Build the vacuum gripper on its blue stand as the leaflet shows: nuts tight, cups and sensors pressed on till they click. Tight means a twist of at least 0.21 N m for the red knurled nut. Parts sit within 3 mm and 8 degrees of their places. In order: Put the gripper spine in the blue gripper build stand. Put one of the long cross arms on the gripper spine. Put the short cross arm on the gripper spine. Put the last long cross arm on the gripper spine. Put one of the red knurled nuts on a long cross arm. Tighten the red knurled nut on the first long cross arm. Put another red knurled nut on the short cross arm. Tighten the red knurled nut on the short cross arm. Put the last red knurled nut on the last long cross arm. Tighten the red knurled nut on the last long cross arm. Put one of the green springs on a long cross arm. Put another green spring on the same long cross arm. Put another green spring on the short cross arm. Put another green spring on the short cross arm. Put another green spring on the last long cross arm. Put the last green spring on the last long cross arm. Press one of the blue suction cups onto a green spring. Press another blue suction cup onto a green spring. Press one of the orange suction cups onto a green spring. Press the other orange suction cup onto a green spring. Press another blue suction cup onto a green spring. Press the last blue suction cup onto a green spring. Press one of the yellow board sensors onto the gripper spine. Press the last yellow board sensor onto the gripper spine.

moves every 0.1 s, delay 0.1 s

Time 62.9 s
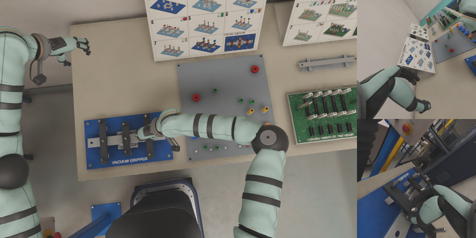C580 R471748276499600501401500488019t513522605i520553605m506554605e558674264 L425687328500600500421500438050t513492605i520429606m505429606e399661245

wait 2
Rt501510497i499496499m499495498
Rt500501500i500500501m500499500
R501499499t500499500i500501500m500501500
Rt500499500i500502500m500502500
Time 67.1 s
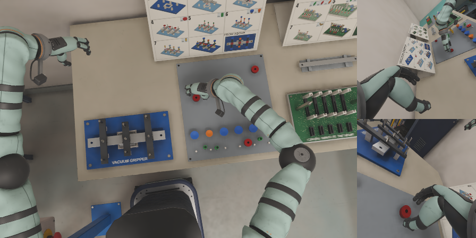C580 R517751316501600500407501536044t512511605i520568606m506568606e579684252 L426687328500600500421500438050t513492605i520429606m505429606e399661245

hold
R499505499500500501500
R498513499e493508502
R498515499
R499513499
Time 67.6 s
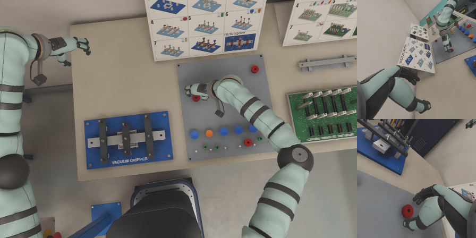C580 R516754316500600500407500536044t512511605i520568606m506568606e578686253 L426687328500600500421500438050t513492605i520429606m505429606e399661245

R499507499
hold
hold
Rt500503500i500497500m500497500
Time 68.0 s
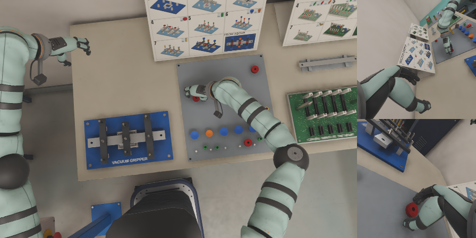C580 R516758316500600500407500536044t512511605i520568606m506568606e576688253 L426687328500600500421500438050t513492605i520429606m505429606e399661245

Rt500509500i500491500m500491500
Rt500512500i500488500m500487500
Rt500509500i500494500m500491500
Rt501505499i500496499m500497499
Rt501510497i499494498m499497498
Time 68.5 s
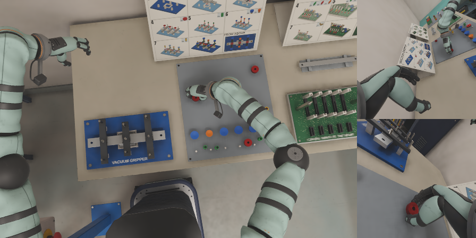C580 R516758316500600500407500536025t512520605i520558606m506557606e576688253 L426687328500600500421500438050t513492605i520429606m505429606e399661245

Rt501515495i499491497m499494497
Rt501514496i499492498
Rt501514496i499492498m500493498
hold
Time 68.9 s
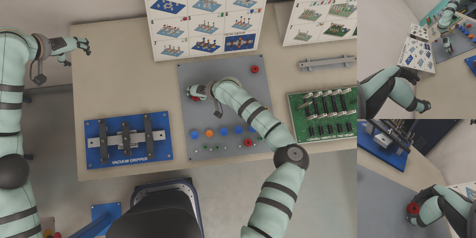C580 R516758316500600500407500536022t512522604i520557605m505557605e576688253 L426687328500600500421500438050t513492605i520429606m505429606e399661245

hold
R499488498
R497477497500499500500
R486472492500495500500
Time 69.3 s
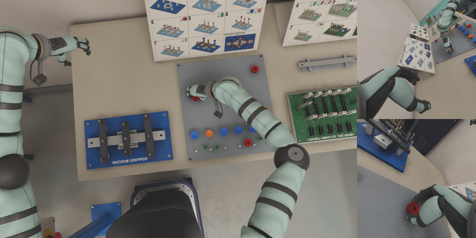C580 R516756316500600500407500536022t512522604i520557605m505557605e577687253 L426687328500600500421500438050t513492605i520429606m505429606e399661245

R475470486500490500500
R465472481500486500500
R459475478500484500500
R457477477500484500500e479492513
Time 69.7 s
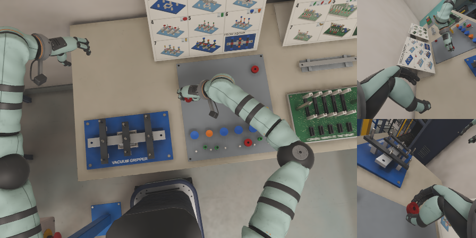C580 R506744311500600500403500523022t512522604i520557605m505557605e576681255 L426687328500600500421500438050t513492605i520429606m505429606e399661245

R456478477500483500500e476492513
R456481477499483500500e472496513
R455485476499482501500e468500513
R454490476500482501500
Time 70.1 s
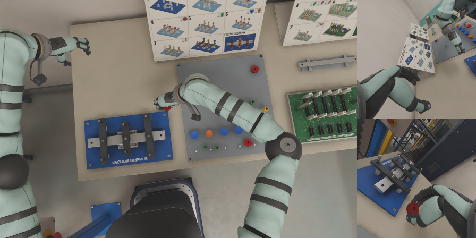C580 R486736301501600500400501497022t512522604i520557605m505557605e566678260 L426687328500600500421500438050t513492605i520429606m505429606e399661245

R454495476500482500500
R454498475500482500500
R454498475500482500500
R454498475500482500500
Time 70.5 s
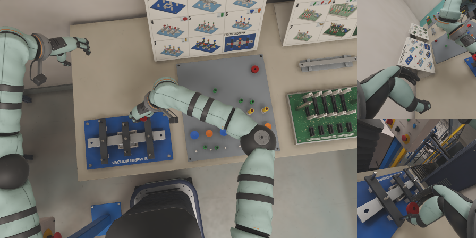C580 R463733289501600500406500465022t512522604i520557605m505557605e544680265 L425687328500600500421500438050t513492605i520429606m505429606e399661245

R454499476500482501500
R454500475500482501500e448503496
R456501476501483500500e446501492
R461506478501485500500e448505487
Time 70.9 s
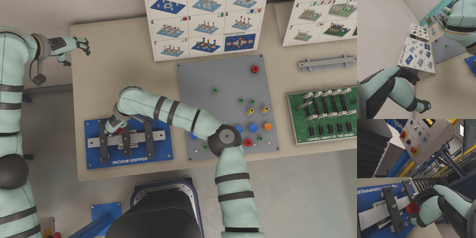C580 R445734280500600499418500443022t512522604i520557605m505557605e527681265 L425687328500600500421500438050t513492605i520429606m505429606e399661245

R467511481501487501500e453508484
R479513487501491501500
R490513493501496500500
R497507497
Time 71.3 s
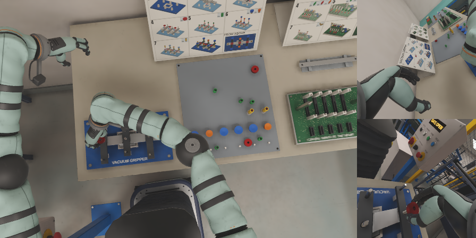C580 R429739272500600500431500427022t512522604i520557605m505557605e506685258 L425687328500600500421500438050t513492605i520429606m505429606e399661245

R501501499500500501500
hold
hold
hold
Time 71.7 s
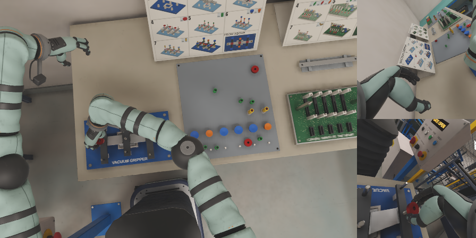C580 R429741272500600500432500427022t512522604i520557605m505557605e506685258 L425687328500600500421500438050t513492605i520429606m505429606e399661245

hold
hold
R503498499
hold
hold
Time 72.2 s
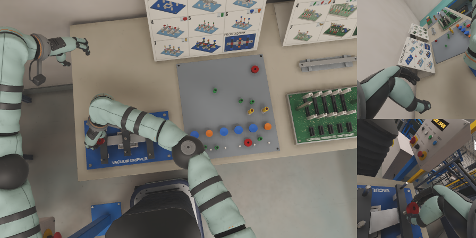C580 R429741272500600500432500427022t512522604i520557605m505557605e507685258 L425687328500600500421500438050t513492605i520429606m505429606e399661245

hold
R501500499
R502502499500500499500
R502504499
R502505499
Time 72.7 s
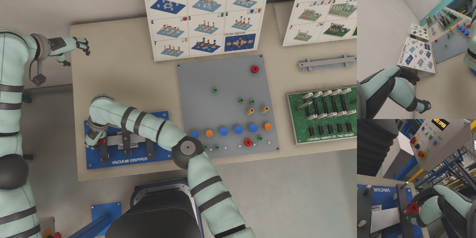C580 R429742272500600500432500427022t512522604i520557605m505557605e506686257 L425687328500600500421500438050t513492605i520429606m505429606e399661245

R502504499
R501502499
hold
hold
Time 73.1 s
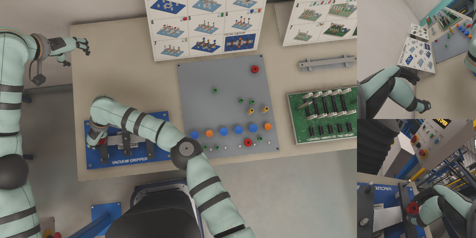C580 R429744272501600500432500427022t512522604i520557605m505557605e505687257 L425687328500600500421500438050t513492605i520429606m505429606e399661245

hold
R501501498
R501503497500502501500
R501501498500504501500
R501499498500508500500
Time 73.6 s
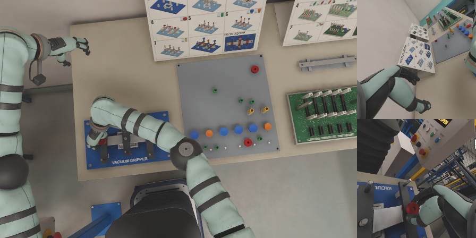C580 R429745272500600500430500429022t512522604i520556605m505556605e506688257 L425687328500600500421500438050t513492605i520429606m505429606e399661245

R501499499501525500500
R501499499501544500500e538487518
R502499499500548500500
R501499499500544501500
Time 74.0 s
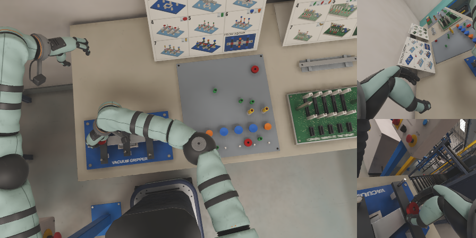C580 R429746272501600501405502468022t512521604i520556605m505556605e519682263 L425687328500600500421500438050t513492605i520429606m505429606e399661245

R501499499500541501500e497456505
R502499498500538501500e492467501
R501499497500536500500e498499500
R501499498500539500500
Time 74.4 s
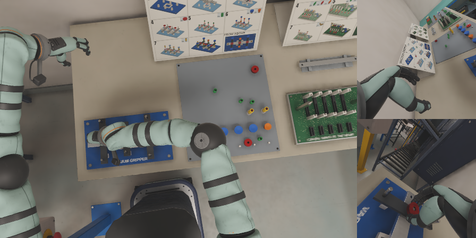C580 R429746272501600500404501528022t511522604i520556605m505557605e518670264 L425687328500600500421500438050t513492605i520429606m505429606e399661245

R501499500500547501500
R501499500501553501500
R501499499501555500500
R500499499500555499500e458502481
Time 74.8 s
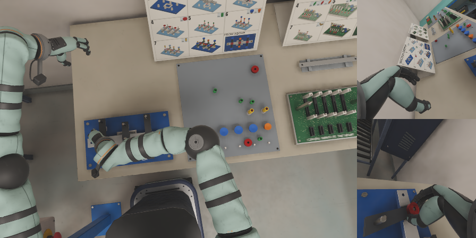C580 R429746272500600500439500579022t511522604i520556605m505557605e513674263 L425687328500600500421500438050t513492605i520429606m505429606e399662245

R500498499500555499500
R501498498501544499500e466508479
R501498498501522499500
hold
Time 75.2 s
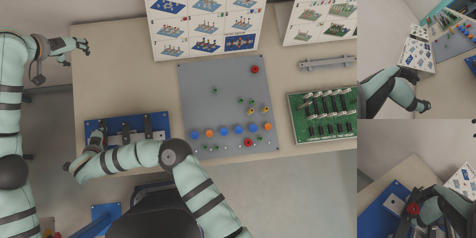C580 R429746272499600500512500599022t511522604i520556605m505557605e497675254 L425687328500600500421500438050t513492605i520429606m505429606e399661245

Rt505514496
hold
Rt502508498i499496499m500496498
R501498499500499500500t499501500i500499500m500499500
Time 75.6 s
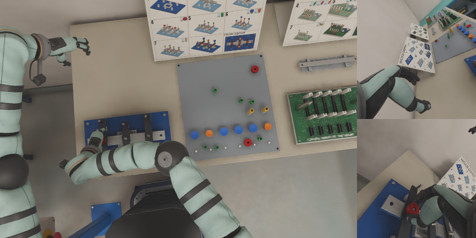C580 R429746272500600500517500599022t512521604i520556605m505557605e495676253 L425687328500600500421500438050t513492605i520429606m505429606e399661245

R501498499500498500500t499499500i500501500m500501500
R501498499500497500500t499499500i500501500m500502500
R501498499500486500500t500498500i500502500m500503500
R501499499500466500500i500502500
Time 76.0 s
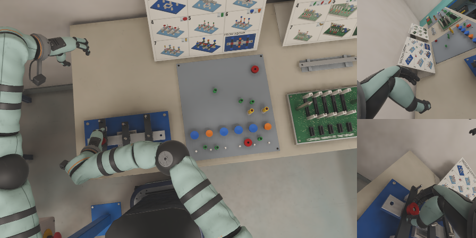C580 R429745272500600500514500599026t511519604i520557605m505558605e496676254 L425687328500600500421500438050t513492605i520429606m505429606e399661245

R502499499500451500500t500498500
R503498500499446500500
R502498500499445500500t501500500i500501500m500501500e538498515
R502499499499445500500t501500500i500502500
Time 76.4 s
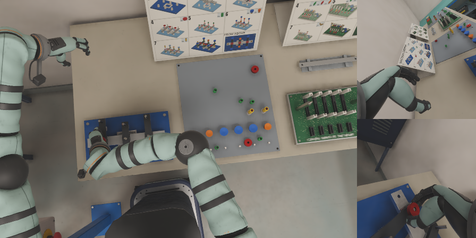C580 R429745272501600500451500587030t511518604i520559605m505560605e510676261 L425687328500600500421500438050t513492605i520429606m505429606e399661245

R501499498499448500500t501500500e519490506
R501498499499455501500t501500500e507486503
R500497500499460501500
R499497501500459501500e506533498
